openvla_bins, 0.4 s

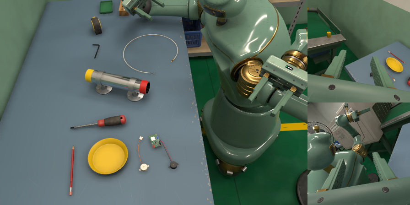R 5 -331 975, 70 59 -40, -65 76 -3, 56. L 269 5 663, -64 75 -18, -74 -53 41, 51. Camera 809, -5 -63 -77

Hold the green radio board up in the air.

126 194 110 144 110 158 116 91 137 147 133 163 145 42
